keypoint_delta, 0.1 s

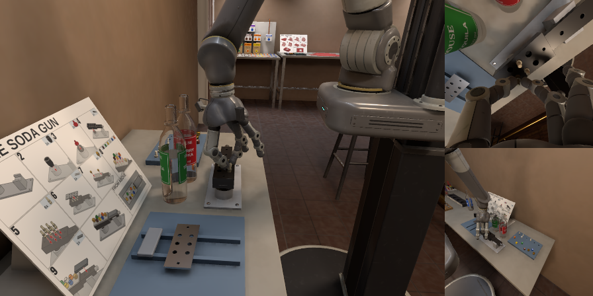R 23 335 719, 11 99 0, 73 -8 68, 6, tips 0 -16 174, 30 95 176, 0 14 176, -30 95 176. Base. Camera 451, 1 39 92, 100 -2 0

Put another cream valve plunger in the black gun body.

R500490501489501489510498509t500493502i500518490m500508501r500518490 B500500500
